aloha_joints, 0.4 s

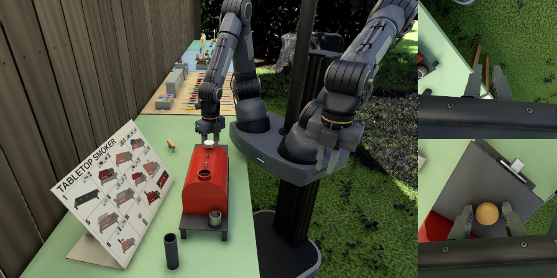R joints -55 34 -32 123 -1 36 -70, 334 -65 147, 0 0 -100, -99 -13 0, 43. L joints 17 -12 -7 114 -21 71 2, 272 388 298, 0 0 -100, -34 94 0, 16. Torso joints 575. Base. Camera 791 708 675, -44 -76 -48, -86 51 -1
[0.302, -0.216, -0.118, 1.991, -0.366, 1.238, 0.028, 0.14, -0.962, 0.596, -0.556, 2.145, -0.017, 0.632, -1.220, 0.39, 0.575, 0.000, 0.000, 0.000]

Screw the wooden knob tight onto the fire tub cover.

[0.302, -0.217, -0.117, 1.991, -0.366, 1.239, 0.028, 0.14, -0.749, 0.544, -0.296, 2.142, -0.259, 0.657, -1.960, 0.39, 0.575, 0.000, 0.000, 0.000]
